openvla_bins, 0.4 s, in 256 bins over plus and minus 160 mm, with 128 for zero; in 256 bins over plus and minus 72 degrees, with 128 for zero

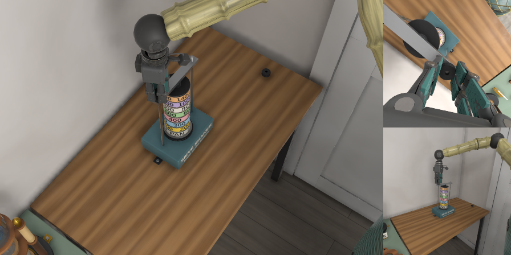R -89 -97 1346, 0 51 86, -16 85 -50, 27. Camera 1458, 0 -52 -86

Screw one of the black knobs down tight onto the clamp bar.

127 126 125 128 145 157 41
